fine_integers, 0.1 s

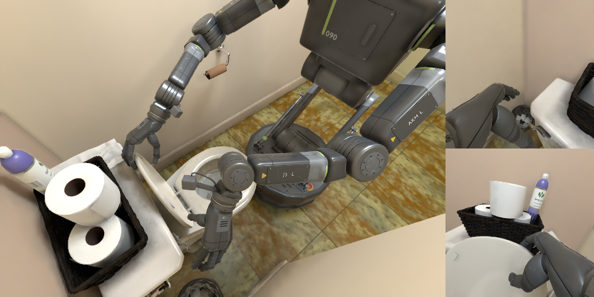R 693 -204 738, 37 43 -83, 93 -26 27, 46, tips 15 17 124, 21 78 126, 4 77 125, -12 78 122, -28 80 109. L 723 79 755, 42 -32 -85, -52 -85 7, 96, tips 15 12 123, 21 -106 124, 4 -106 125, -13 -107 122, -28 -104 102. Camera 748 189 1350, -37 -37 -85, -74 68 3
69339,-20448,73832,-22513,-18381,-8798,4578,1517,1672,12423,2098,7815,12550,411,7686,12494,-1241,7812,12175,-2759,8007,10907,72316,7877,75509,27348,-7336,7471,9600,1503,1198,12309,2111,-10566,12424,400,-10620,12530,-1256,-10690,12154,-2815,-10437,10222

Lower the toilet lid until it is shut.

64878,-20204,74163,-21597,-18500,-10696,4541,1463,1665,12381,2093,7687,12518,407,7633,12516,-1243,7743,12173,-2765,8016,10900,72292,7855,75530,27351,-7339,7473,9600,1502,1195,12310,2111,-10562,12425,400,-10616,12531,-1257,-10691,12154,-2816,-10435,10224
